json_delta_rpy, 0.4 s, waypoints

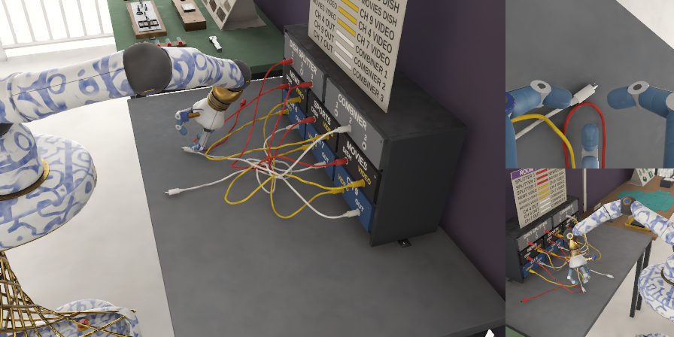R 485 167 865, -45 29 -84, 14 96 25, 39, tips 0 -28 133, 24 14 133, -24 14 133. Base. Camera 315 -970 1628, 23 76 -60, 96 -30 -1

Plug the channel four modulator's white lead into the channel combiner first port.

{"arm": {"position": {"x": -39.5, "y": 16.8, "z": -10.1}, "rotation": {"roll": -4.0, "pitch": 0.1, "yaw": 24.1}, "grip": 0.28, "thumb": {"thumb_x": 0.0, "thumb_y": -0.4, "thumb_z": 0.0}, "index": {"index_x": 0.3, "index_y": 0.3, "index_z": -0.1}, "middle": {"middle_x": -0.6, "middle_y": 0.2, "middle_z": 0.0}}}
